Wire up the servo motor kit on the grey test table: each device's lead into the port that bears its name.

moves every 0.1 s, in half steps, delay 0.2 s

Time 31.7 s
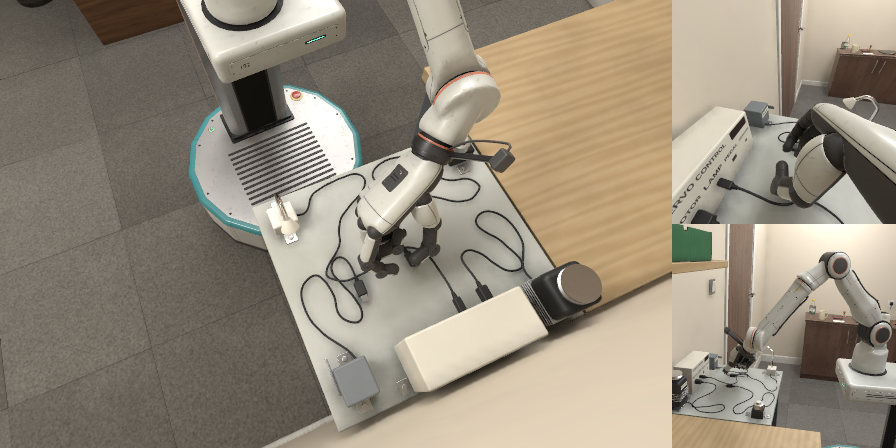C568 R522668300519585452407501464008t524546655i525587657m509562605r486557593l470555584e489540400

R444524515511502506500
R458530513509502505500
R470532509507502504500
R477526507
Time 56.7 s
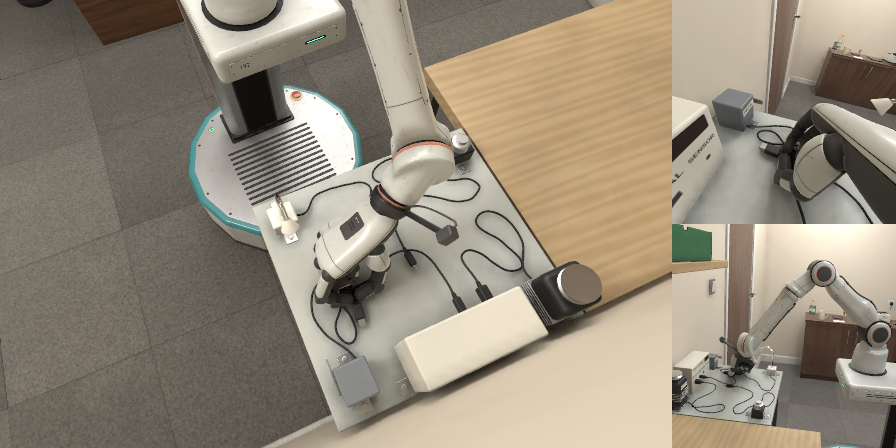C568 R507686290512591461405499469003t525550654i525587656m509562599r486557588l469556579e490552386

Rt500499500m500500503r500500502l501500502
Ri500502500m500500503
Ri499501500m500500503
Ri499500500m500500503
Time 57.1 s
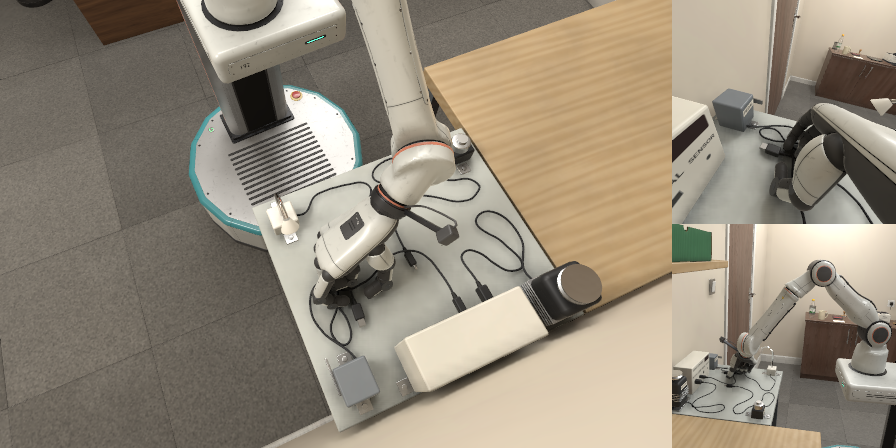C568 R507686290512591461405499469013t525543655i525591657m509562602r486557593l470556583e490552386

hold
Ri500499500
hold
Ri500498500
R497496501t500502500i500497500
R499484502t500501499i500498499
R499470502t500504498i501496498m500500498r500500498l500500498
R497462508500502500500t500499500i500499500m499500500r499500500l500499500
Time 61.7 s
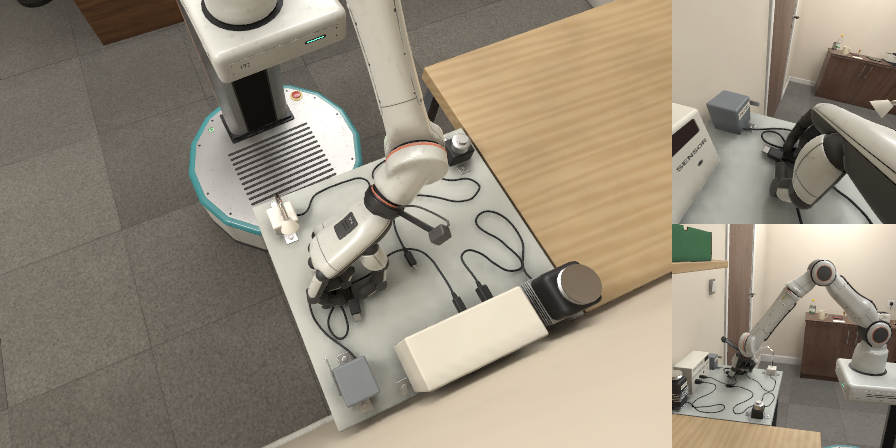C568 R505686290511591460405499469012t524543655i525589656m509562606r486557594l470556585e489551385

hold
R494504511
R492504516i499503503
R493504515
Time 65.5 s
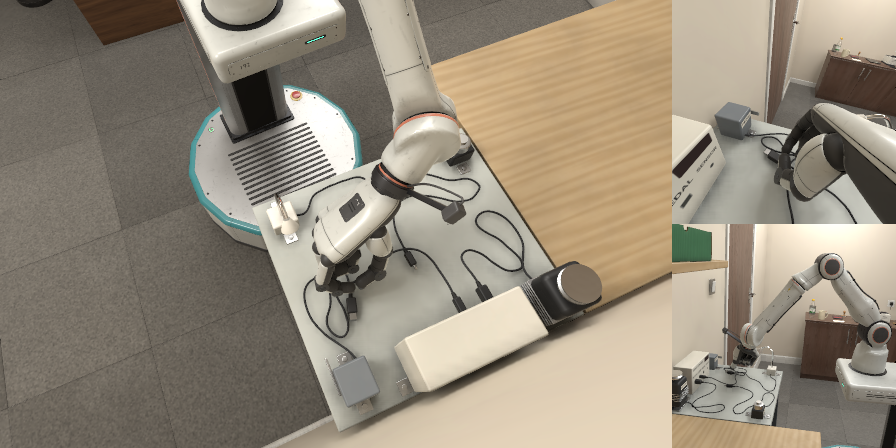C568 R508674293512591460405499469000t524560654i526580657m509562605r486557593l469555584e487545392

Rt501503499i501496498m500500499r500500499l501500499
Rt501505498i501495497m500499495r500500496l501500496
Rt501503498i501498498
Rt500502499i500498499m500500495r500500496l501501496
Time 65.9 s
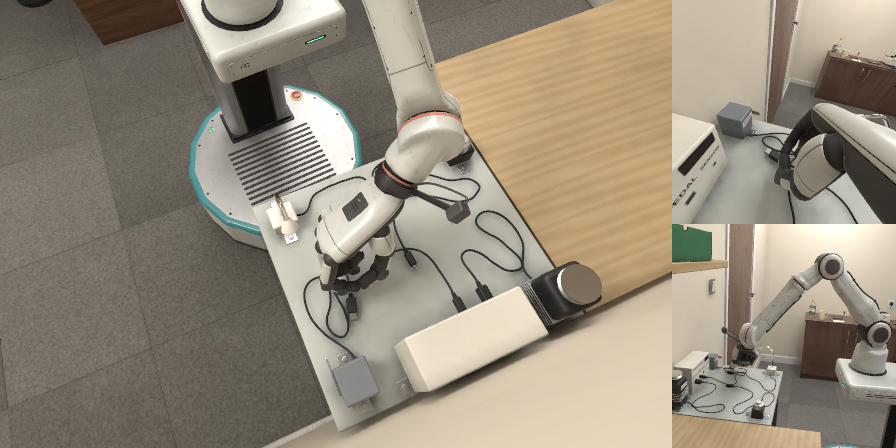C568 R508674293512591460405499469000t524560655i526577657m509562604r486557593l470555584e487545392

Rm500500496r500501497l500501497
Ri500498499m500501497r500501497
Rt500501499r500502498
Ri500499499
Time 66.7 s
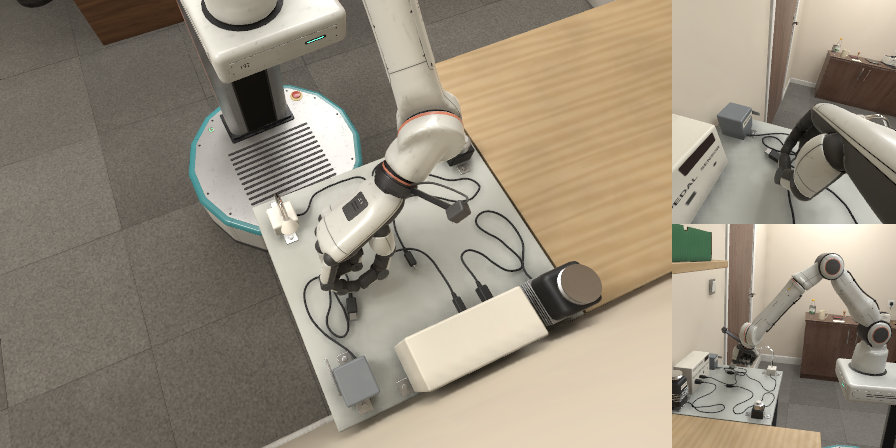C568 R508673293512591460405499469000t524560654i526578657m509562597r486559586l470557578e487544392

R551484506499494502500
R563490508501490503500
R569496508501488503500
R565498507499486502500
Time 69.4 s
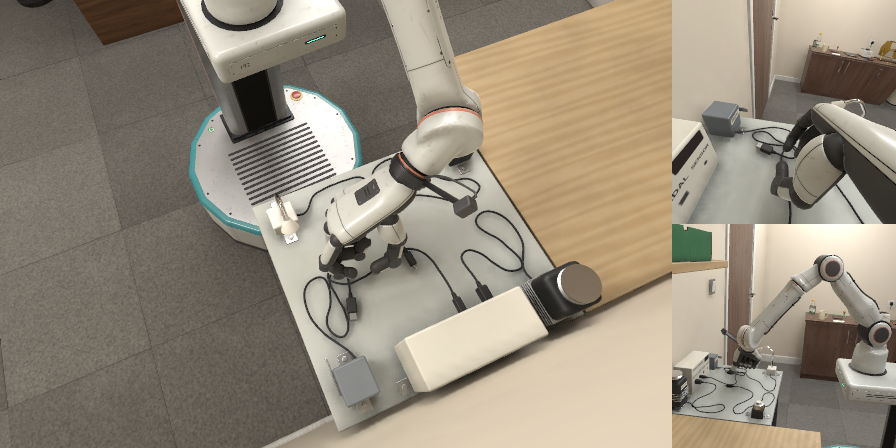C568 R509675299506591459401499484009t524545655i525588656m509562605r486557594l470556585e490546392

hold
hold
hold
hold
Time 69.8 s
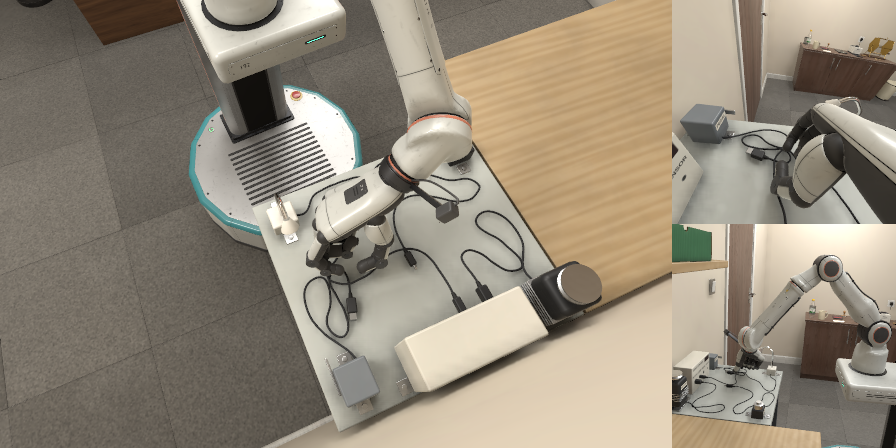C568 R505677300504591459401499489008t524546655i525588657m509562605r486557594l470556585e490547391

R497498501
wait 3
R497504476t500498500i499502500
R497508451498502499500
R497512446i500502500
R496514454
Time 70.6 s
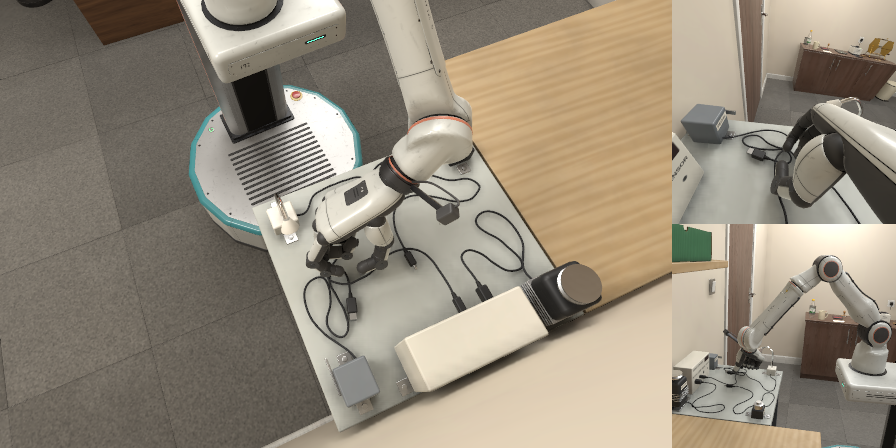C568 R504678297503591459401499489009t524545655i525589657m509562605r486557594l470556585e490549388

R497518472
R498522487
R497520495
R499514497
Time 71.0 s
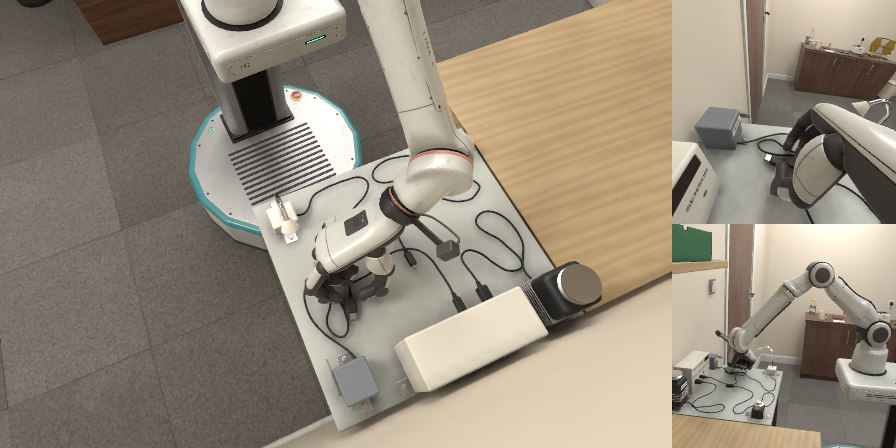C568 R504682288503591459400499490011t524544655i525591657m509562605r486557594l470556585e492555383

hold
R499500502
hold
hold
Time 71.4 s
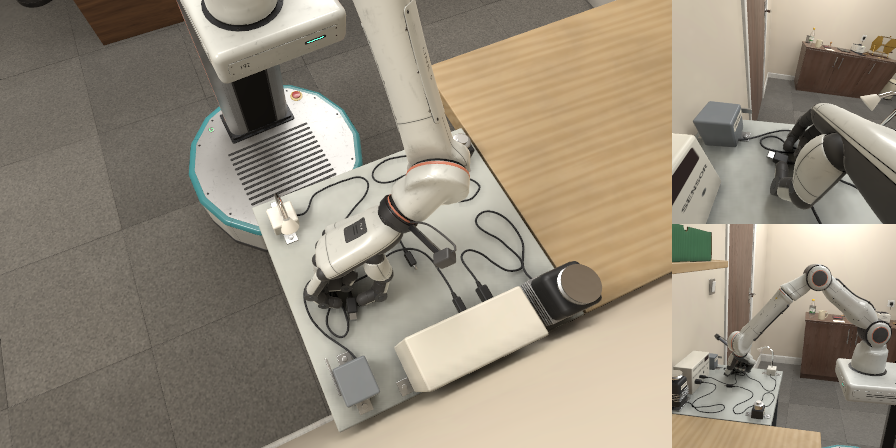C568 R504685287503591459400499490011t524544655i525591657m509562605r486557594l470556585e492556382

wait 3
Rt500506500i500496500
hold
Ri500496500
Ri500496500
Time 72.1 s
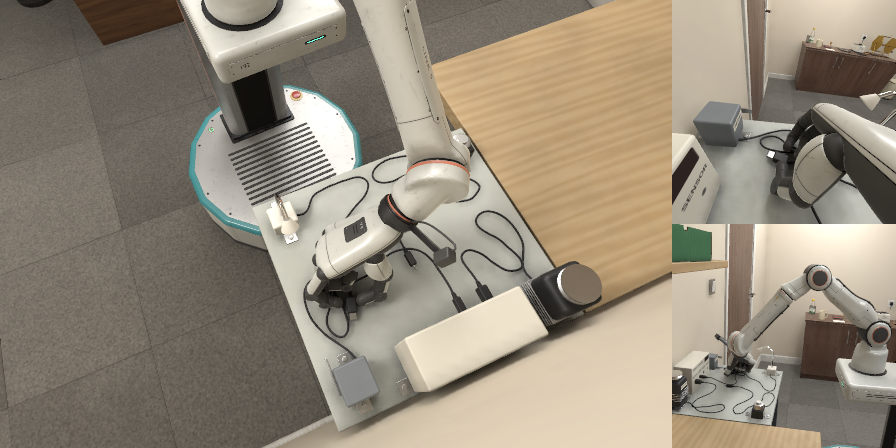C568 R504685287503591458400499490005t524548655i525588657m509562605r486557594l470556585e492556383

Rt500502500i500496500
Rt500498499i500499499
Rt501501498i501498498m499500498r500500498l500500498
Rt501503497i501496497m500499495r500500496l501500496
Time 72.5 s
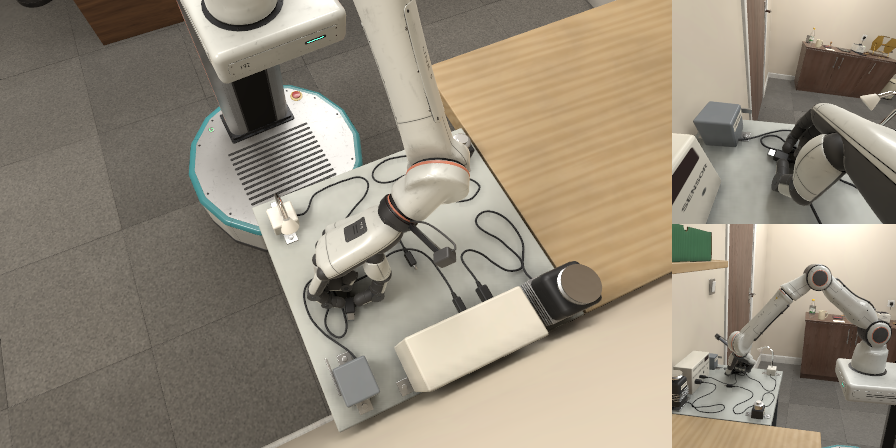C568 R504685287503591458400499490003t524549655i525585657m509562605r486557594l470556585e492556383

Rt501505498r500500496l501501496
Ri500495499m500500495r500500496l501501496
Rm500500495r500500496l501501496
Rt500504499r500500496
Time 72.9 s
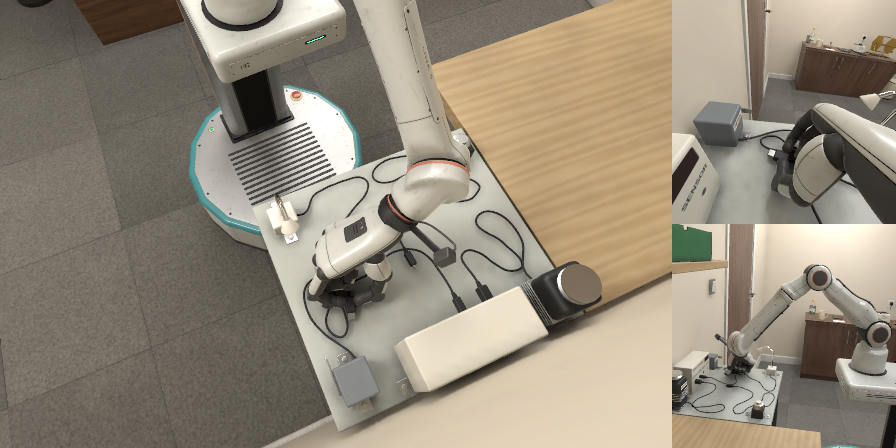C568 R504685287503591459400499490002t525550654i526584656m509561600r486557589l470556581e492556383

Rt500505498i501495498m500500496r500501496l500501497
R502494501t500506498m500500496r499501496l500501497
R508488503500498500500m500500496r499501496l500501497
R518484504500492500500t501506498m500501496r499501497l500501497
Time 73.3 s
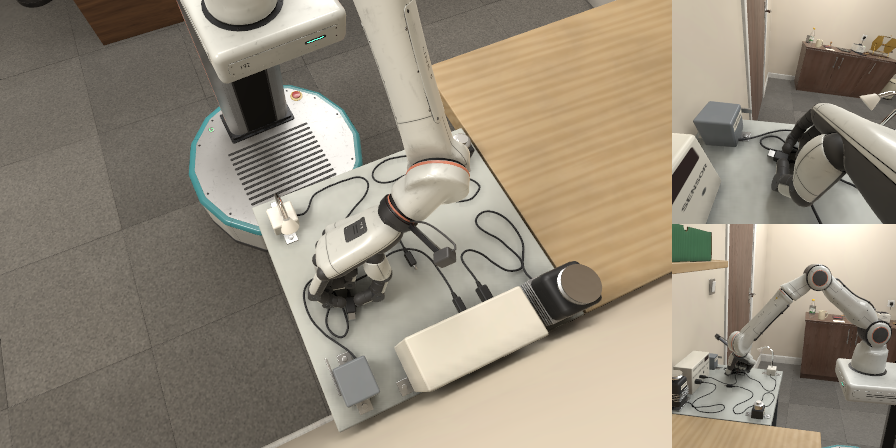C568 R504684287503591459400499490002t524550654i525584656m509561594r486557584l470558576e492556383

R530490504500482500500
R539494504500474500500m500502498r500502498l500501498
R545496504500472500500
R544498502500474500500
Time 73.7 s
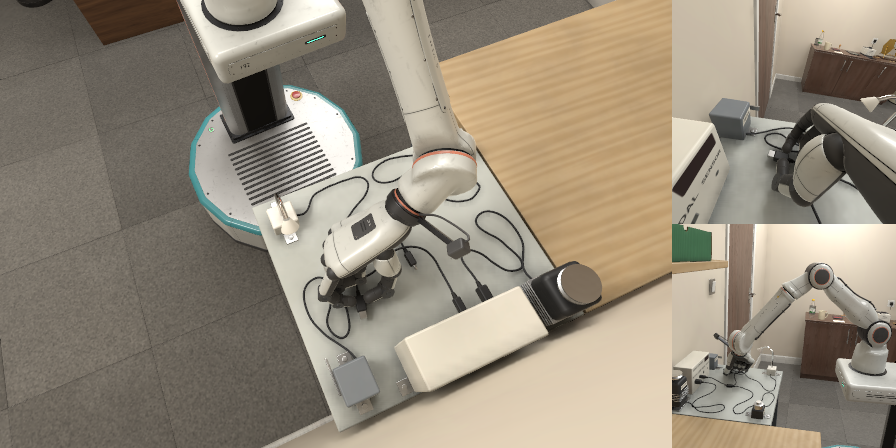C568 R511683288508591460402499478002t524550654i526584656m509563590r486558581l469559573e493554385

R537502502500476500500m500501499r499502499
R525506502499484497500
R510508501499494497500
R502508501
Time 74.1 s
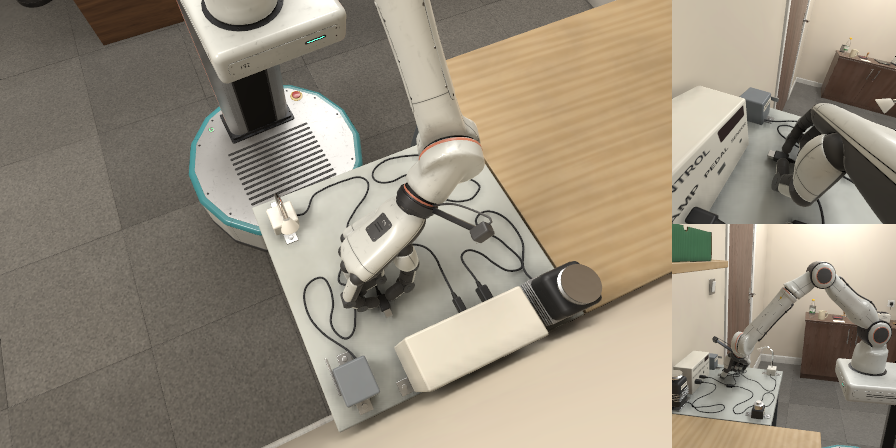C568 R519683288514591462407499463003t524550654i526584656m509564589r486560580l469559572e494553387

R497504501
hold
R497498501
hold
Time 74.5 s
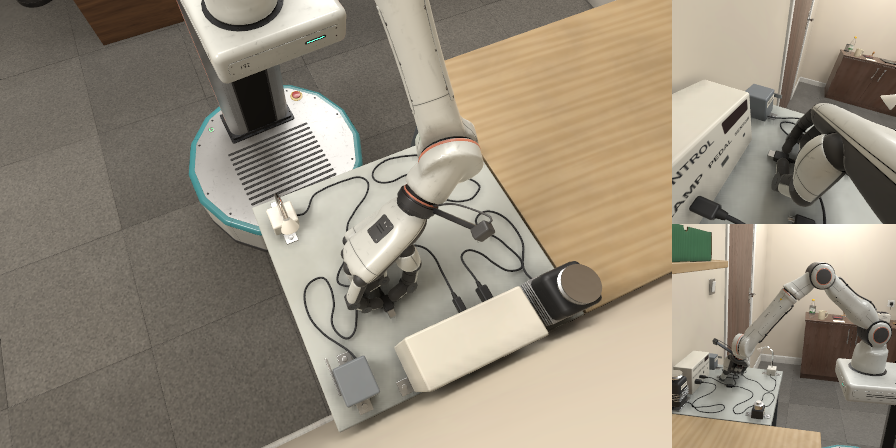C568 R520685288515591461408499462003t524550654i526584656m509564589r485561580l469559572e494554386

Rt501504499i501496499
Rt500501500i500499500
Rt500499500i500501500
Rt500498500
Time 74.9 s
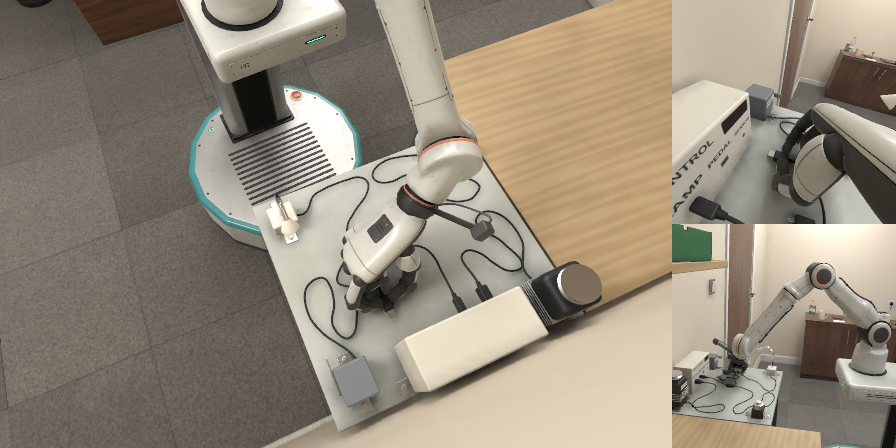C568 R520685288515591461408499462003t524550655i526584657m509564589r485561580l469559572e494554386

Rt500498499i500502499
Rt500497500i500503500
Rt500497500i499504500
Rt500497500m500498506r500500504l501498503
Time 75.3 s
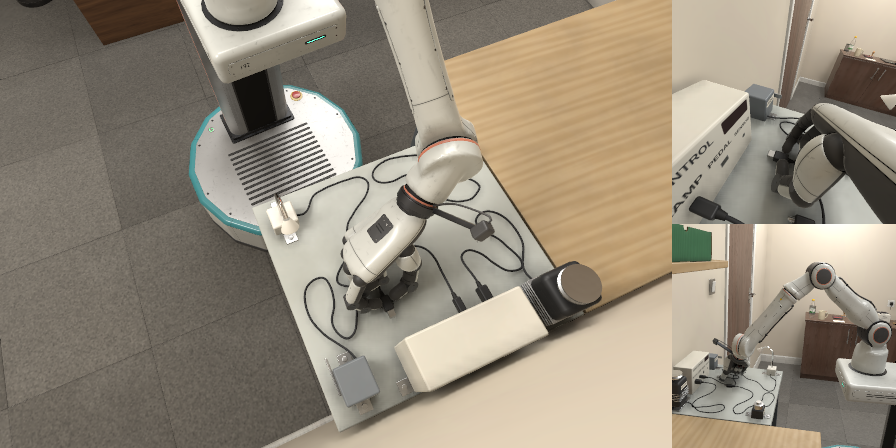C568 R520685288515591461408499462006t524548654i526586656m509564589r485561580l469559572e494554386

Rm500497510r500499506l500498504
Rm500497511r501495507l501497508
Rm500500509r500498508l500499505
Rm500501506r500501505l501500503
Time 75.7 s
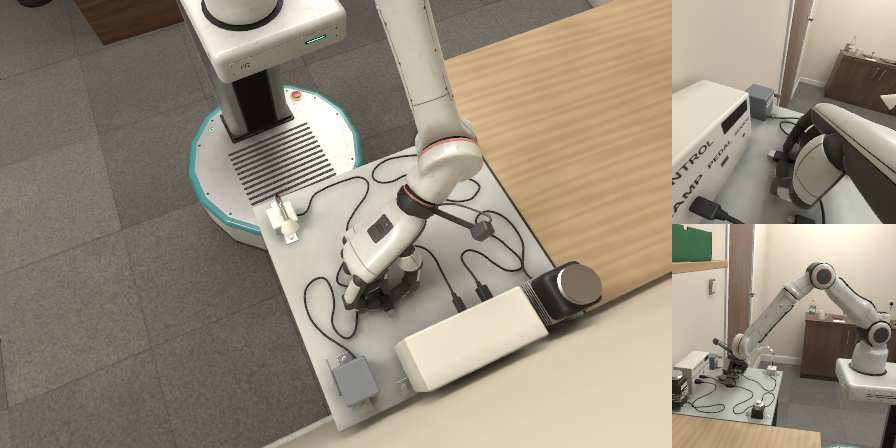C568 R520685288515591461408499462009t524545654i525589657m509561598r486559585l469557577e494554386

Rm500500503r500501505l501500502
Rm499500502l501500502
Rl500500502
Rr500499502l500500502
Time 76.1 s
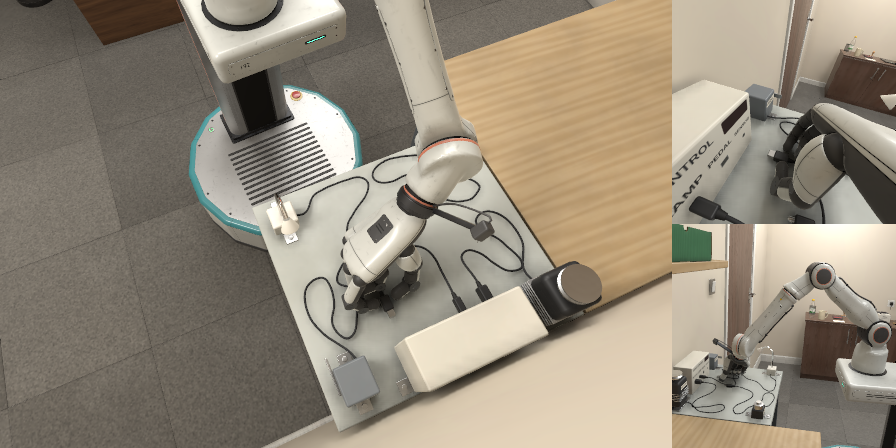C568 R520685288515591461408499462010t524544654i525590657m509561604r486558592l469556582e494554386

hold
hold
Rl501499501
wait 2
R496488507
R491478514500498500500t500502500i500497499r500500499
R488472523i500498500
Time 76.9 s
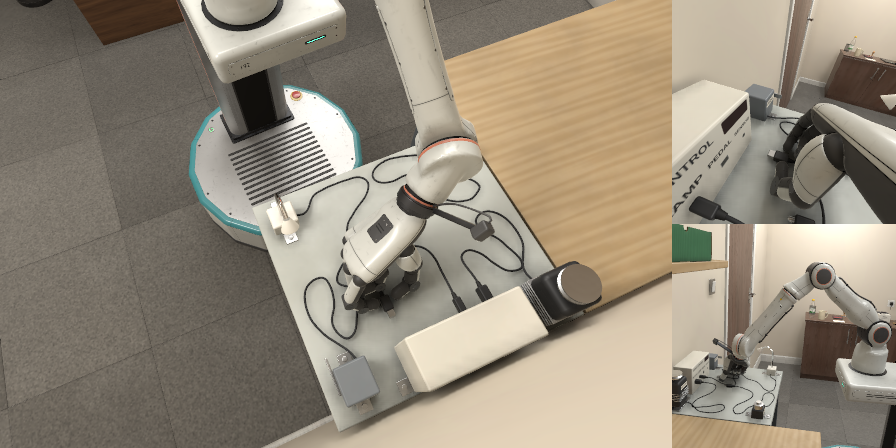C568 R520684289515591461408499462010t524544654i525590657m509561605r486557594l470555584e494553387

R484474530i500498499
R480482534502498501500t501503499i501496499m500501497r500501497l500501498
R479488533t500499500i500499500m500501501r499500500l500500501
R480492527t500501499i500497499m500500499r500500499l500500499
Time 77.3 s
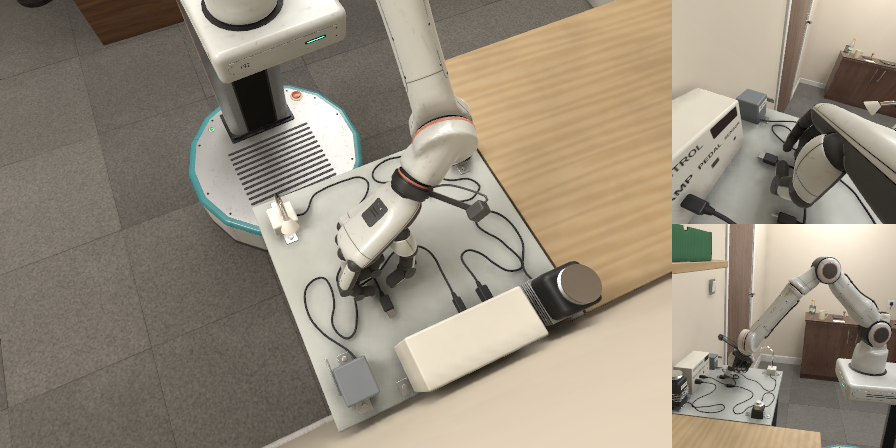C568 R517679295516591462408499460007t524547654i525588656m509561604r486557593l470556584e491547392

R484494522t500499501i500501501m500500503r500500502l501500501
R491498514
R496498505r500500501
hold
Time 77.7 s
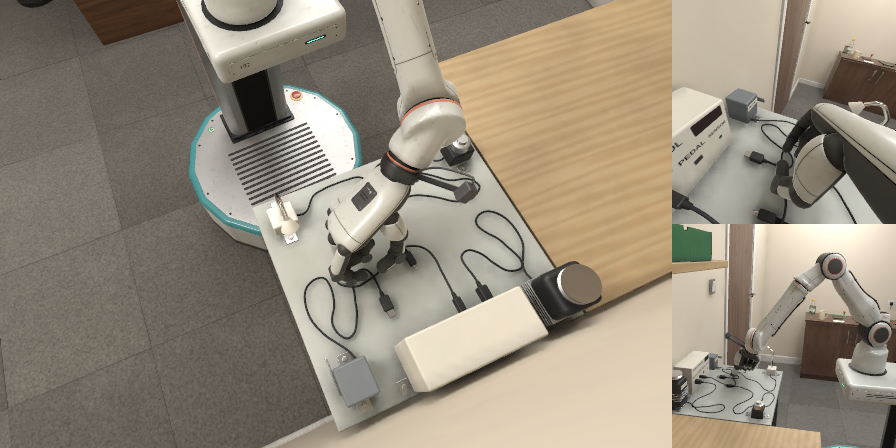C568 R514678299516591462408500460006t524547654i525587656m509561604r486557593l470556584e489544394

hold
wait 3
R508510482
R518522466499502502500
R515530469
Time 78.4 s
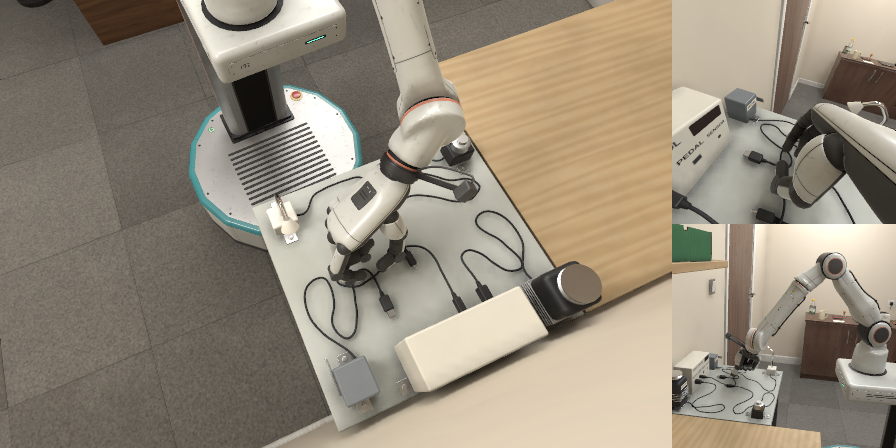C568 R514678299516591462408499460007t524546655i525588657m509562606r486557594l470556584e490545393

R508530484498502499500
R502522494
R501516498
R500508500
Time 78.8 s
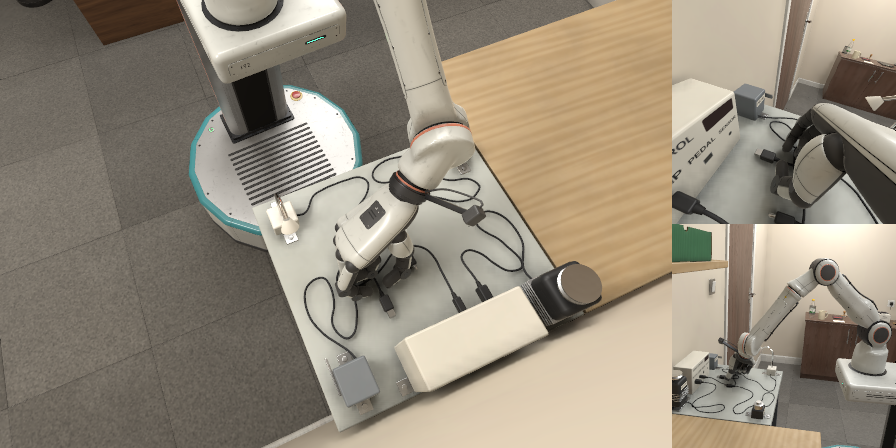C568 R517685293514591462408499462007t524546655i525588657m509562606r486557594l470556584e493551388

R497502501
R497500501
Ri499499500
Rt500503500i500497500
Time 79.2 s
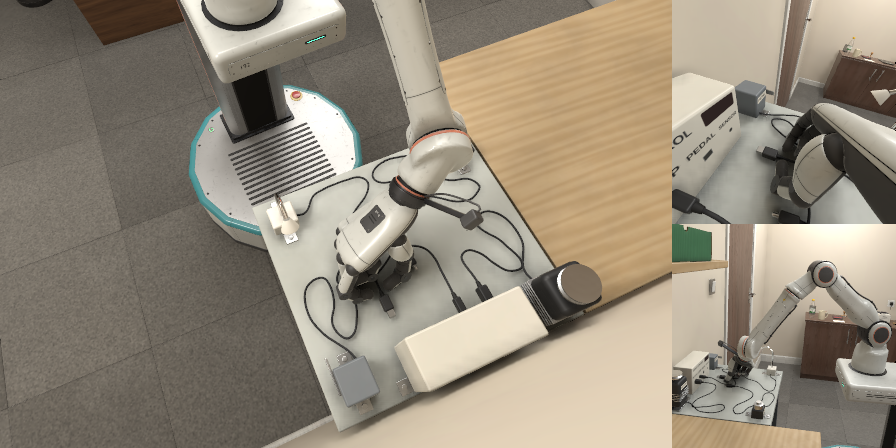C568 R517686293515591461408499462007t525546654i525588657m509562606r486557594l470556584e494552388

Rt500505500i500495500
hold
Ri500495500
Rt499502500i500495500
Rt499502500i500495500
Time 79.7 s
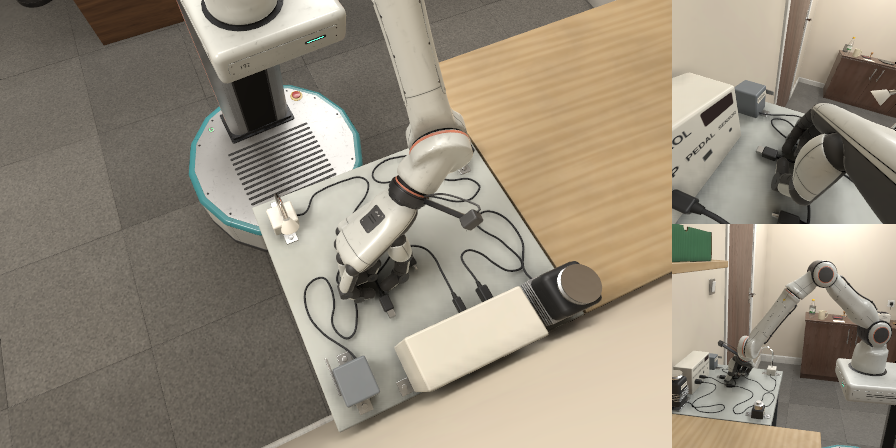C568 R517686293515591462408499462000t525551654i526583657m509562606r486557594l470556584e494552388

Rt500503500i501495500
Rt500503500i501495500
Rt500503501i501495500
Rt500504501i500498500
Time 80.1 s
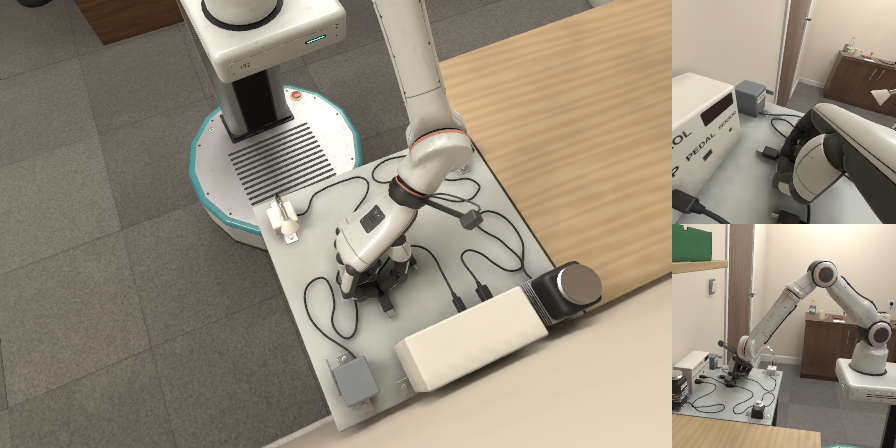C568 R517686293515591462408499462000t525554654i526577657m509562605r486557594l470556584e494552388

Rt500499500
Rt500503498i501495497m500500499r500500499l500500499
Rt500503498i501494497m500500496r500500496l500500497
Rm500500495l500500496
Rm500500496r500500496
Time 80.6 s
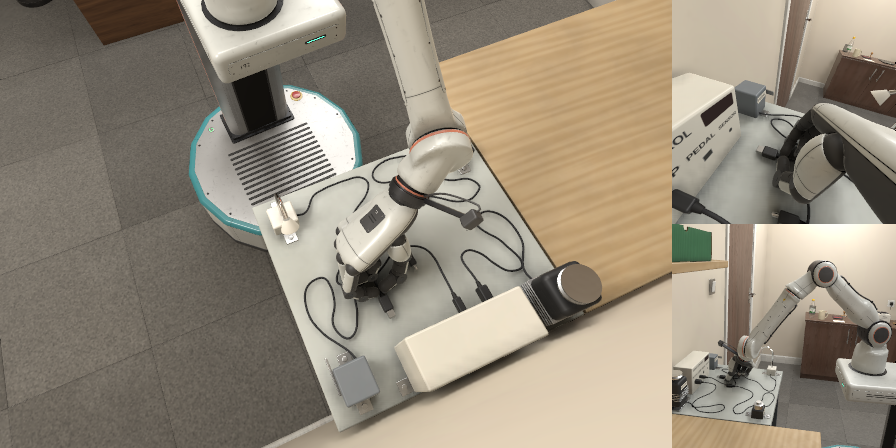C568 R517686293515591462408499462000t525554654i527576657m509562605r486557593l470556584e494552388

Rm500500496r500501497l500501498
hold
R497498501
R497488501
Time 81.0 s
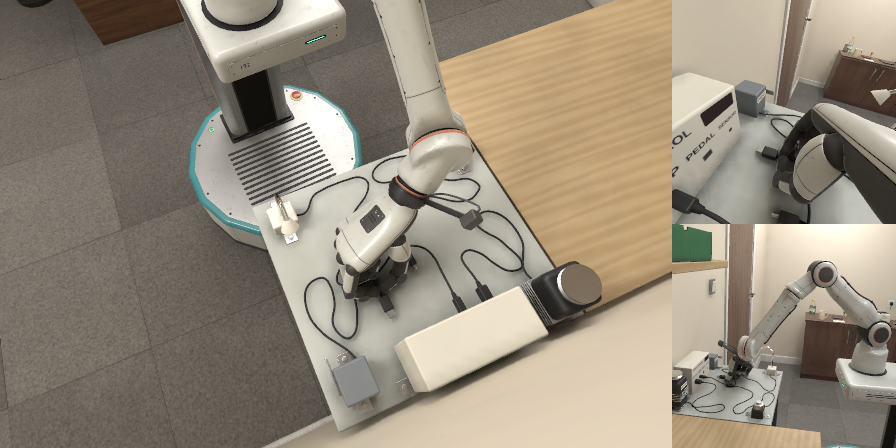C568 R517686293515591462408499462000t525554654i527575657m509562599r486558588l469557580e494552388

R500474500r500501499l501500499
R500458500m500500498r499501498l501500498
R503452503m500501497r499501497l500501497
R520448502498502499500m500501496r499501496l500501497
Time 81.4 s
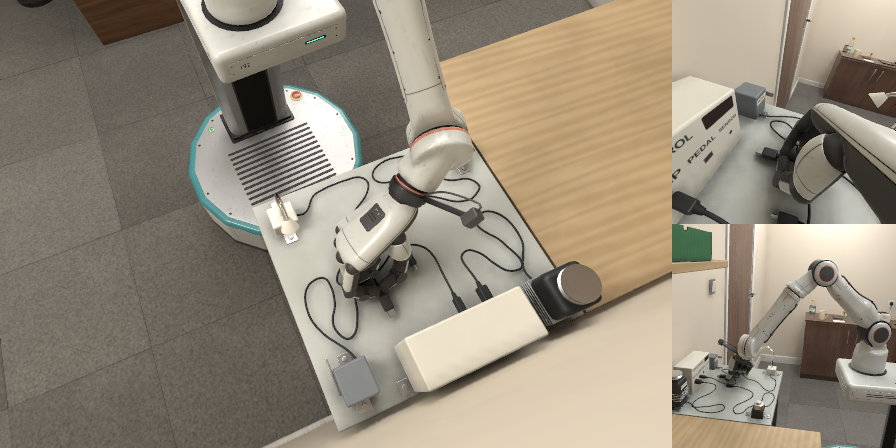C568 R517683293515591461408499462000t525554655i527575657m509562598r486558587l470557579e492549390

R539452504496504499500m500501497r500501497
R553466505
R554484503498502499500
R545502498499502497500m500499501r500500501l501499501
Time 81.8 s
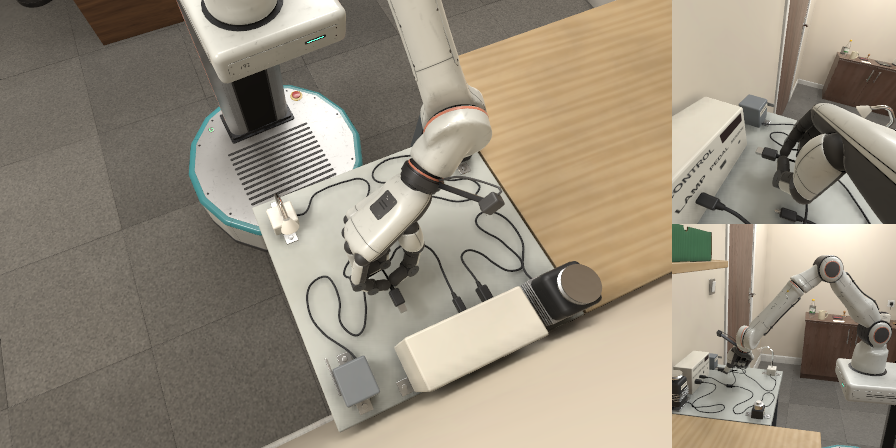C568 R522673293515590460407499463000t525554655i527575657m509563594r486559584l469558576e492547393

R532512494m500499502r500500502l501499502
R516518490498500499500m500499503r500499502
R508514490
R501508496m500500501
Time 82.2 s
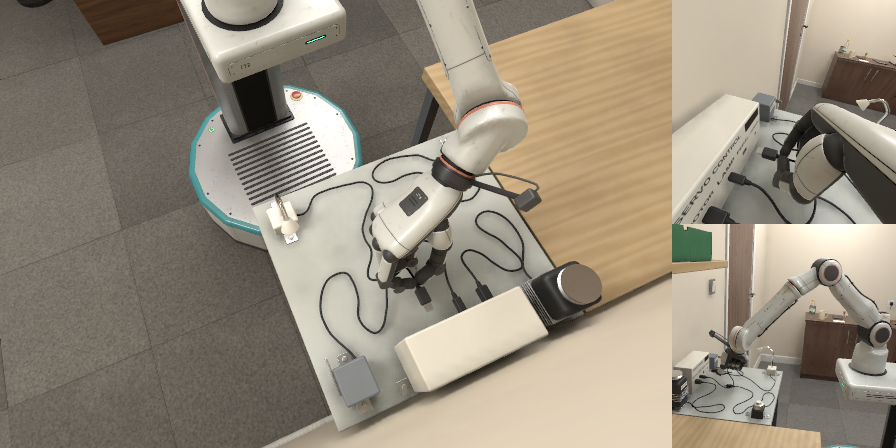C568 R532673293514590459407499465000t525554655i527575657m509562595r486559585l470557577e498552392

Rm500501498r500501498l500501499
R497498501m500501497l500501498
Rm500501497r500501497
hold
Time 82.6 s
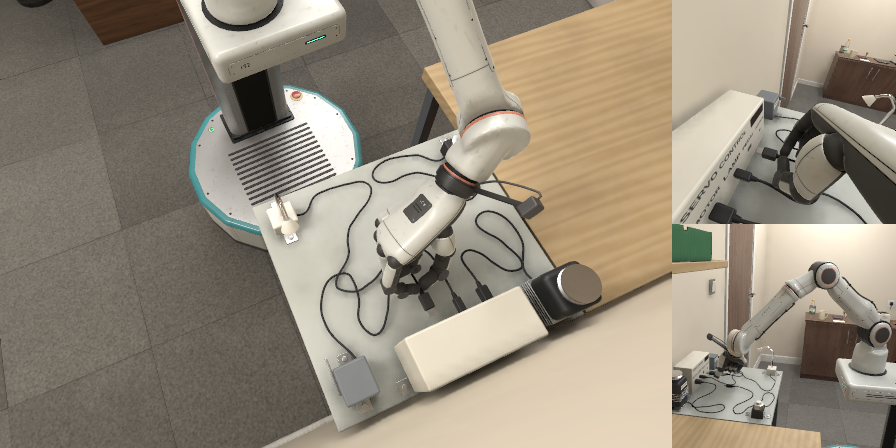C568 R533675292515590458407499464000t525554655i527575657m509563595r486559585l469558577e499553391

hold
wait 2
R498498499
R500500494499500497500
R501500492
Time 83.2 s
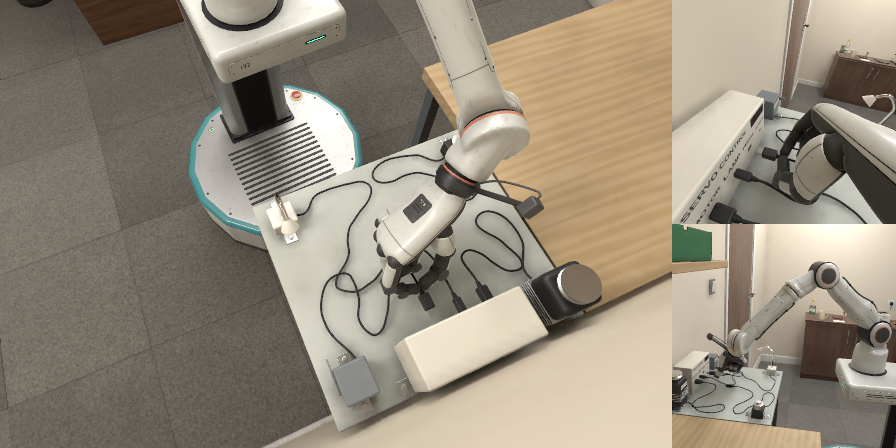C568 R533675291515590458407499464000t525554655i527575657m509563593r486560583l469558575e498553391

R501500490499500497500
R503498491497500497500
R503498492
R502498494
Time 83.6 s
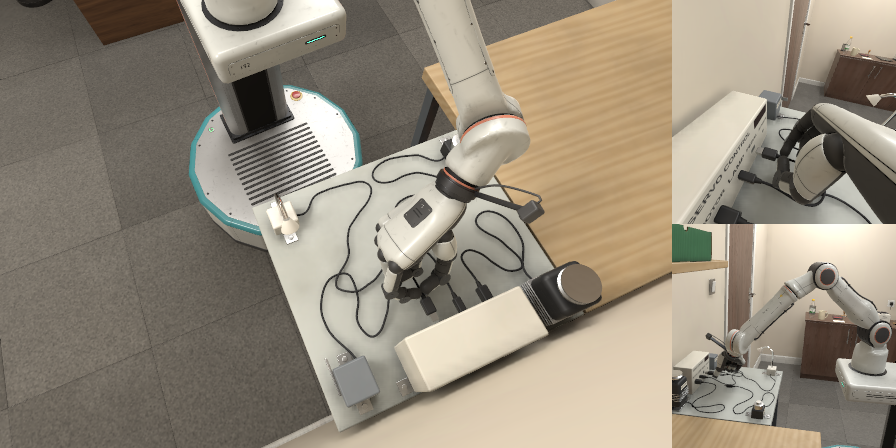C568 R534676289516589457407500464000t525554655i527575657m509563593r486560583l469558575e499554390

R500498494
R500498494
R500496494
R502496494
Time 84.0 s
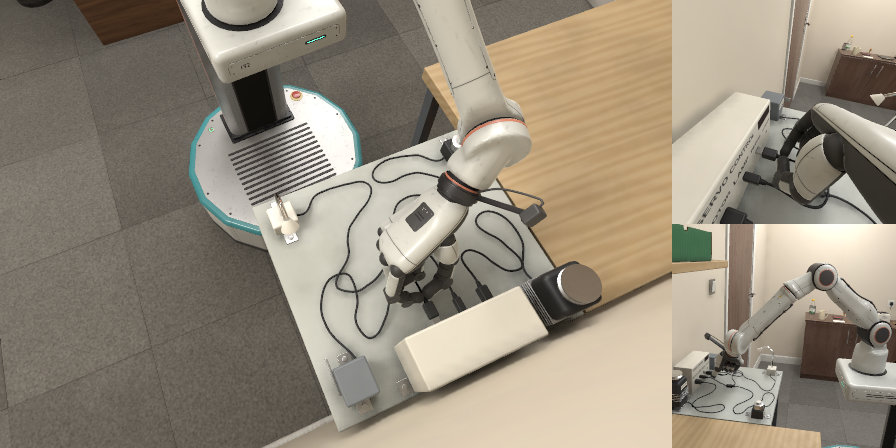C568 R534676288516589457407500464000t525554655i527575657m509563593r486560583l469558575e499555390

R503496492l501500499
R505496491l501500500
R503496491m500500501r500500501l501500501
R503496492m500499502r500500502
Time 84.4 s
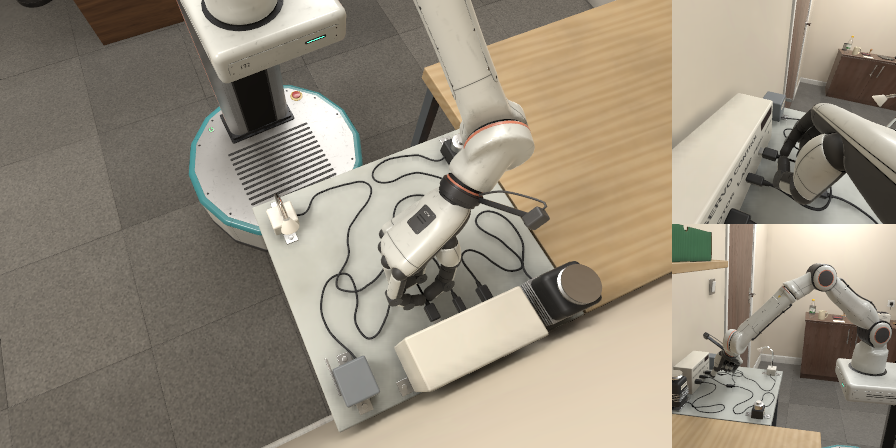C568 R535675286517589457407500464000t524554655i527575657m509563593r486559582l470558575e499555389

R504496489m500499503r500499502l500499502
R504496489r499499502l500499502
R504496487m500500502
R505496485r500500501l501500501
